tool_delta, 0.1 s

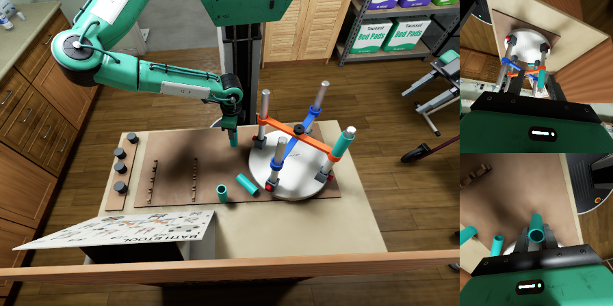R -24 660 518, 0 100 0, 22 0 97, 31. L 470 451 440, -63 76 -14, 21 0 -98, 50. Base. Camera 766, -5 84 54, 100 5 0

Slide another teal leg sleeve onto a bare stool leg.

R494494442500500503496 L500500500 B500500500
